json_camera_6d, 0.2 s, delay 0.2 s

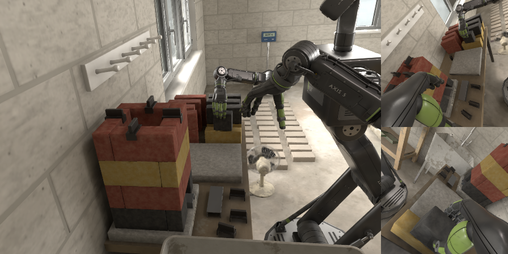R 176 -72 1531, 7 90 44, -12 44 -89, 50, tips 16 17 124, 21 82 125, 4 81 125, -13 79 121, -27 78 109. L 220 -25 825, 6 89 45, 55 34 -76, 96, tips 15 12 123, 21 -106 124, 4 -106 125, -13 -107 122, -28 -104 102. Base. Camera 813, -7 -89 -44
{"right": {"position": [0.176, -0.072, 1.531], "rotation": [0.991, -0.006, -0.136, -0.119, 0.440, -0.890], "gripper": 0.050, "thumb": [0.016, 0.017, 0.124], "index": [0.021, 0.082, 0.125], "middle": [0.004, 0.081, 0.125], "ring": [-0.013, 0.079, 0.121], "little": [-0.027, 0.078, 0.109]}, "left": {"position": [0.220, -0.025, 0.825], "rotation": [0.830, -0.298, 0.471, 0.553, 0.343, -0.759], "gripper": 0.096, "thumb": [0.015, 0.012, 0.123], "index": [0.021, -0.106, 0.124], "middle": [0.004, -0.106, 0.125], "ring": [-0.013, -0.107, 0.122], "little": [-0.028, -0.104, 0.102]}, "base": [0.000, 0.000, 0.000]}

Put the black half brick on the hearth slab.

{"right": {"position": [0.174, -0.105, 1.514], "rotation": [0.991, -0.001, -0.133, -0.119, 0.438, -0.891], "gripper": 0.035, "thumb": [0.017, 0.047, 0.117], "index": [0.021, 0.064, 0.123], "middle": [0.004, 0.071, 0.123], "ring": [-0.013, 0.075, 0.121], "little": [-0.027, 0.076, 0.109]}, "left": {"position": [0.221, -0.026, 0.825], "rotation": [0.831, -0.297, 0.471, 0.553, 0.344, -0.759], "gripper": 0.096, "thumb": [0.015, 0.012, 0.123], "index": [0.021, -0.106, 0.124], "middle": [0.004, -0.106, 0.125], "ring": [-0.013, -0.107, 0.122], "little": [-0.028, -0.104, 0.102]}, "base": [0.000, 0.000, 0.000]}
